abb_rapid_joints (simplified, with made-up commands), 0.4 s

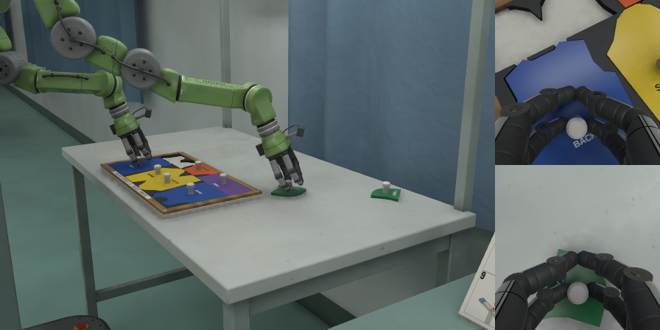R joints 17 20 31 29 6 -67 139, 640 -422 33, 31 -29 -91, -68 -73 0, 0, tips 18 -6 146, 18 7 146, -18 16 146, -18 -15 146. L joints -34 -52 65 73 19 -76 118, 368 17 44, 33 -18 -93, -47 -89 0, 0, tips 18 4 146, 18 -9 146, -18 -16 147, -18 16 147. Torso joints 804. Base. Camera -188 -1602 491, 48 83 -27, 86 -50 -2
T_ROB_R: MoveAbsJ [17.5,19.9,30.9,28.6,5.7,-66.8,138.5], v10, fine, tool0;
T_ROB_R: g_MoveTo 0.0;
T_ROB_R: Set_thumb [18.4,-5.6,146.0];
T_ROB_R: Set_index [18.4,7.0,146.0];
T_ROB_R: Set_middle [-18.4,15.6,146.0];
T_ROB_R: Set_ring [-18.4,-15.2,146.2];
T_ROB_L: MoveAbsJ [-33.8,-52.1,65.4,73.5,19.0,-76.3,118.1], v10, fine, tool0;
T_ROB_L: g_MoveTo 0.0;
T_ROB_L: Set_thumb [18.4,4.4,146.1];
T_ROB_L: Set_index [18.4,-8.6,146.1];
T_ROB_L: Set_middle [-18.4,-16.3,146.6];
T_ROB_L: Set_ring [-18.4,15.5,146.7];
Set_torso [803.6];
Set_base [0.0,0.0,0.0];

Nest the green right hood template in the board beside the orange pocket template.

T_ROB_R: MoveAbsJ [17.4,17.8,34.3,30.1,7.1,-70.1,139.0], v40, fine, tool0;
T_ROB_R: Set_thumb [18.4,-3.7,145.1];
T_ROB_R: Set_index [18.4,3.8,144.3];
T_ROB_R: Set_middle [-18.4,11.5,144.6];
T_ROB_R: Set_ring [-18.4,-10.5,144.8];
T_ROB_L: MoveAbsJ [-33.8,-52.2,65.5,73.5,19.1,-76.3,118.1], v10, fine, tool0;
T_ROB_L: Set_thumb [18.4,1.7,144.2];
T_ROB_L: Set_index [18.4,-4.9,144.4];
T_ROB_L: Set_middle [-18.4,-10.7,144.8];
T_ROB_L: Set_ring [-18.4,10.1,144.9];
Set_base [0.1,0.0,0.0];
